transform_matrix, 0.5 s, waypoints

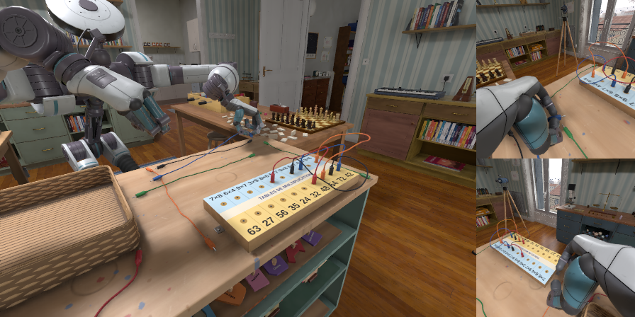R 765 -192 228, 0 48 -88, 100 0 0, 11, tips 24 36 133, 26 81 135, 9 54 93. L 733 268 85, 33 -25 -91, -60 -80 0, 0, tips 24 -43 133, 27 -70 135, 9 -56 79. Camera 1193 -467 372, -53 74 -41, 82 58 -2
right matrix: 0.004 1.000 0.001 0.765 0.876 -0.004 0.481 -0.192 0.481 -0.001 -0.876 0.228; gripper: 0.011; thumb: 0.024 0.036 0.133; index: 0.026 0.081 0.135; middle: 0.009 0.054 0.093
left matrix: 0.728 -0.602 0.329 0.733 -0.549 -0.799 -0.246 0.268 0.411 -0.002 -0.912 0.085; gripper: 0.000; thumb: 0.024 -0.043 0.133; index: 0.027 -0.070 0.135; middle: 0.009 -0.056 0.079

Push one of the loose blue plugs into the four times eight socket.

right matrix: 0.004 1.000 -0.001 0.765 0.881 -0.003 0.473 -0.192 0.473 -0.003 -0.881 0.227; gripper: 0.012
left matrix: 0.409 -0.912 0.041 0.803 -0.910 -0.411 -0.059 0.262 0.071 -0.013 -0.997 0.120; thumb: 0.026 -0.053 0.130; index: 0.029 -0.060 0.130
